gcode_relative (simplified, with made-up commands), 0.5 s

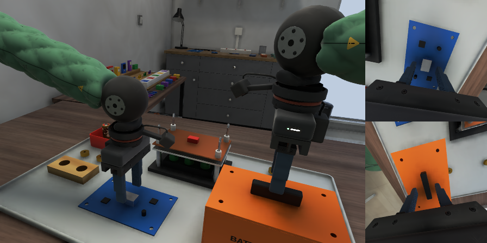R 695 -304 168, 1 0 -100, 100 0 1, 45. L 691 -15 46, 0 0 -100, -100 0 0, 50. Camera 333 -270 389, 86 33 -38, 38 -93 5

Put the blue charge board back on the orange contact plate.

T1 G91 G1 X0.8 Y-2.6 Z-10.7 A0.1 B0.6 C0.8 S44.7
T2 G91 G1 X0.1 Y0.0 Z-8.3
